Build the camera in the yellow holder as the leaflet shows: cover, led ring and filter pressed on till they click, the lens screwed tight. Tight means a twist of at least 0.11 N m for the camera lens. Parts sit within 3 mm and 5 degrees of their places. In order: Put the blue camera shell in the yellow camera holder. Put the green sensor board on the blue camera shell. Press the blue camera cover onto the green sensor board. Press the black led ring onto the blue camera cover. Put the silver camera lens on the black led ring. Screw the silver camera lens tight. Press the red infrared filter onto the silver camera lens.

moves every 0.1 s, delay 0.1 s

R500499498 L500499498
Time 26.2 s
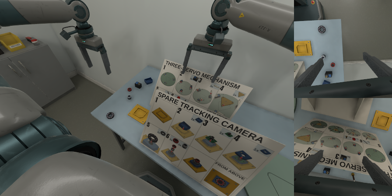C550 R560586359500600500412500547128e612532293 L432593382500600500412500547128e369519324 E529549

R500498498 L500497498
R500494498e498496502 L500493498e502493502
R501487499e498489502 L500487499e502486502
R501480499e498482501 L500479499e502479502
R501473498e498476501 L500473498e502474502
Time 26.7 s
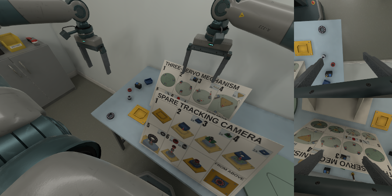C550 R560586359500600500412500547128e612532293 L432593382500600500412500547128e369519324 E529549

R500467498e497471501 L500466498e503469501
R500465498e497470501 L501465498e503468501
R500468498e497472502 L501468498e503469502
R501469498e498472502 L501469498e502470502
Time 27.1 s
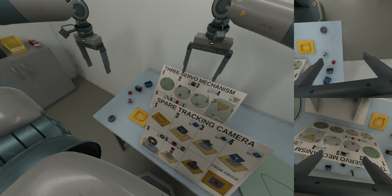C550 R560585359500600500412500547128e612532293 L432592382500600500412500547128e369519324 E529549

R501470499e498471502 L500469499e502469502
R501469499e498471502 L500468499e502468502
R500469498e498470502 L500468498e502468502
R500468498e498470502 L500468498e502467502
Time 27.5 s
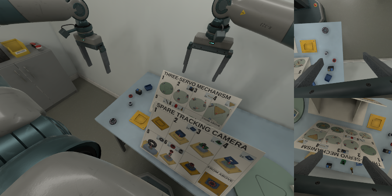C550 R560585359500600500412500547128e612532293 L432592382500600500412500547128e369519324 E529549

R500467498e498469501 L501467498e502467502
R501467498e498470501 L500467498e503467502
R501469498e498472501 L501469498e503469502
R501472498e498474502 L500471498e502471502
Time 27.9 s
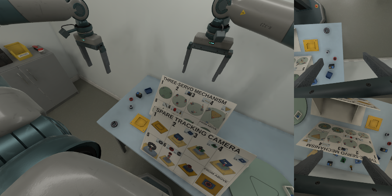C550 R560585359500600500412500547128e612532293 L432591382500600500412500547128e369519324 E529549

R500472498e498473502 L500471498e502470502
R500470499e498471502 L500469498e502469502
R500468498e498470502 L500468498e502468502
R500467498e498470502 L501468498e503467502
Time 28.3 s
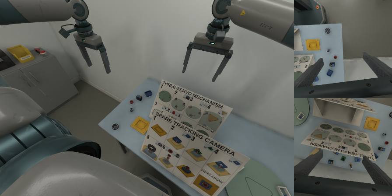C550 R560585359500600500412500547128e612532293 L432592382500600500412500547128e369519324 E529549

R500469498e498471502 L501469498e503468502
R501474498e498474502 L501474498e503470503
R501480498e499479502 L500480498e502476503
L500487498
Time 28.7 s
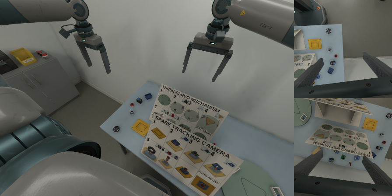C550 R560585359500600500412500547128e612531293 L432593382500600500412500547128e369518324 E529549

hold
hold
hold
hold
B500500504
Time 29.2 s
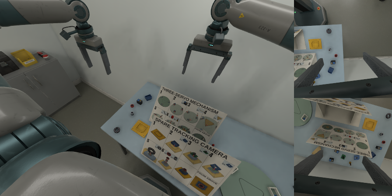C550 R560587359500600500412500547128e612532293 L432593382500600500412500547128e369519324 E529549

B501501513
B501502524
B501503535
B502503545
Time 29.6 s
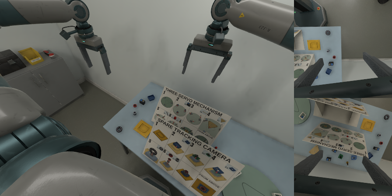C550 R560586359500600500412500547128e611532293 L431593382500600500412500547128e368519324 E529549

B502504555
B503505563
B503505570
B503505576
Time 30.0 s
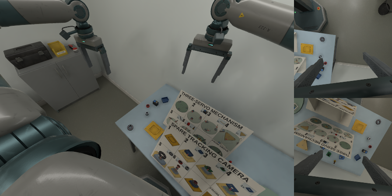C550 R560586359500600500412500547128e612532293 L431593382500600500412500547128e369519324 E529549

B502506581
B503506583
R499498498 B503506584
L500499498 B503506584
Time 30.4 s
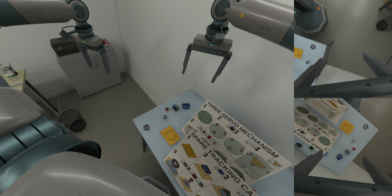C550 R560586359500600500412500547128e612532293 L432593382500600500412501547128e369519324 E529549

B503507582
B503506579
B503505574
B503504567
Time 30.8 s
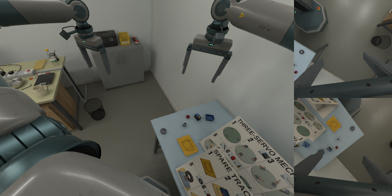C550 R560586359500600500412500547128e615532289 L432593382500600500412501547128e372519326 E529549

B503504559
B502504550
B501503540
B501502530
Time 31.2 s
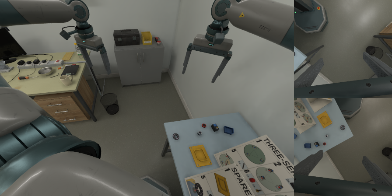C550 R560586359500600500412500547128e614532291 L432593382500600500412501547128e371519325 E529549

B501501519
hold
hold
hold
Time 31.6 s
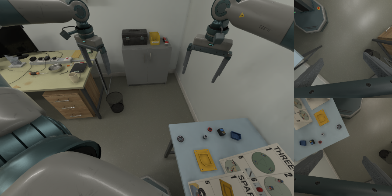C550 R560586359500600500412500547128e613532293 L432593382500600500412500547128e370518324 E529549

hold
hold
R499499498
E491501
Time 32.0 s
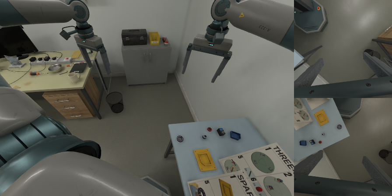C550 R560586359500600500412500547128e612532293 L431593382500600500412500547128e369519324 E529549

E468505
E434511
E400517
E374521
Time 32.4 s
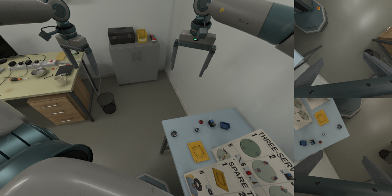C552 R523586371500600500402500522128e591531321 L393592359500600500402500521128e349518286 E513551

E361522
E364522
E382519
E414514
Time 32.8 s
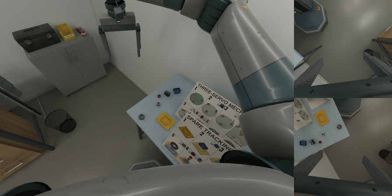C557 R447584364500600500405500468128e531529357 L342591286500600500405500468128e342516201 E482556

E450508
hold
hold
hold
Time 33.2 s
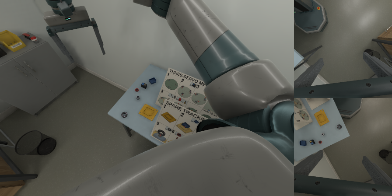C558 R431584357500600500410500457128e516529360 L337590267500600500410500457128e347516183 E475557

hold
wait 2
Re497495498
Re499484496
Re500472493
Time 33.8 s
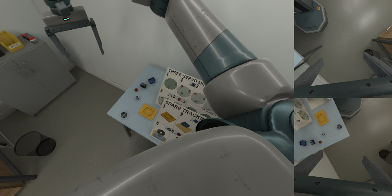C558 R431584357500600500410500457128e516527360 L337590267500600500410500456128e347516182 E475557

Re500463490
Re499460488
Re498460486
Re496461484
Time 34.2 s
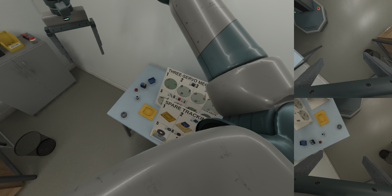C558 R431584357500600500410500457128e516516357 L337590267500600500410500456128e347516182 E475557

Re494462482
Re493462480
Re491464478
Re491472482
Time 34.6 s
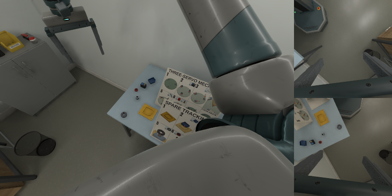C558 R431584357500600500410500457128e515503351 L337591267500600500410500456128e347516182 E475557

hold
hold
hold
R502499500
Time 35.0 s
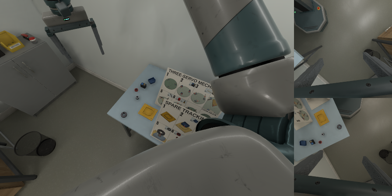C558 R431584357500600500410500457128e515499348 L337591267500600500410500456128e347516183 E475557

hold
hold
R509507504500501500460
R517517511500502500460
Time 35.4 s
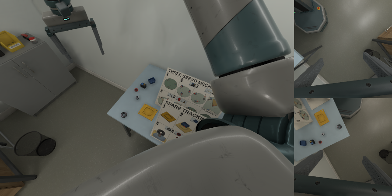C558 R431584357500600500410500457126e515499348 L337591267500600500410500456128e347516182 E475557

R531533521500506500460
R541545530500511500483e527519519
R549555535500518500500e531522521
R552559537500524500500e531523520
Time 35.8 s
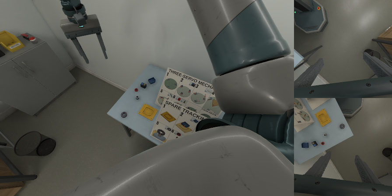C558 R443598367500600500405500468078e522503354 L337590267500600500410500456128e347516182 E475557

R553560538500529500500e533529522
R553561538500532500500e536538524
R553561538501533500500e538545524
R554561539501533500500e540550523
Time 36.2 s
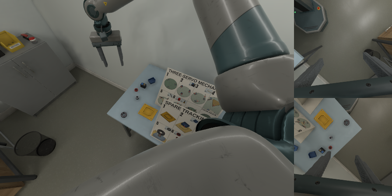C558 R456615377500600500400500497078e534513361 L337591267501600500410500456128e347516182 E475557

R554561539501533500500e539551520
R554561539500534500500e539553517
R554562539500534500500e535553514
R554562539501534500500e535556511
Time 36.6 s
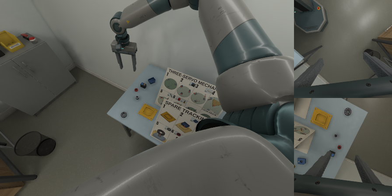C558 R472634390500600499405500532078e546529367 L336590267500600500410500456128e346516182 E475557

R554561539501534500500e532554508
R554561539501534500500e528551505
R554561539501534500500e523546502
R554562538501533500500e517544501 Le500498503
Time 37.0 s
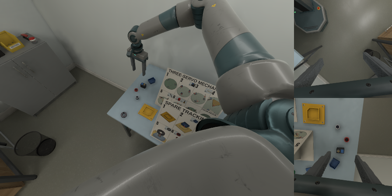C558 R488653402500600499423501564078e555544369 L336591267500600500410500456128e346516182 E475557

R553562538501530500500e512545499
R552562537501526500500e507547498
R546560534501519501500
R539557528501513500500
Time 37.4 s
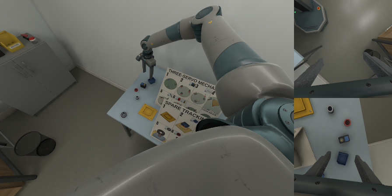C558 R503672414500600499445501584078e559558368 L336590267500600500410500456128e346516182 E475557

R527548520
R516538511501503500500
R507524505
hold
